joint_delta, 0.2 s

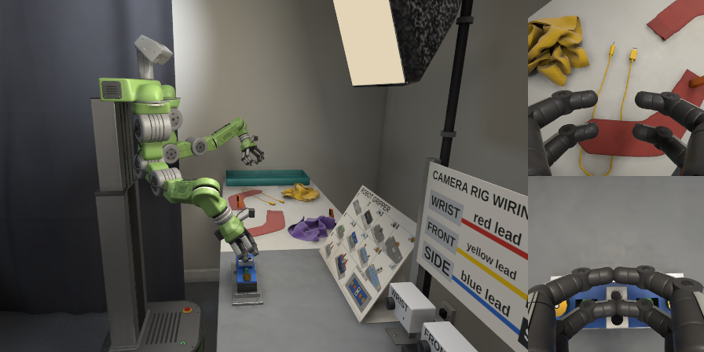R joints 60 -20 88 36 60 -101 65, 430 -560 92, 56 -2 -83, -2 -100 1, 0, tips 18 -8 131, 18 5 130, -18 6 129, -18 -6 129. L joints 36 -6 89 31 89 -137 69, 535 352 190, 37 -44 -82, -77 -64 0, 34, tips 18 25 131, 18 -25 130, -18 -25 130, -18 25 130. Torso joints 690. Base. Camera 334 -1549 604, 12 96 -25, 99 -12 2

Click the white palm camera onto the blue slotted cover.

R503497502515513479514500t500496499i500505499m500505501r500496501 L500502510492505494506499t500500500i500501500m500500500r500501500 T495 B500500500
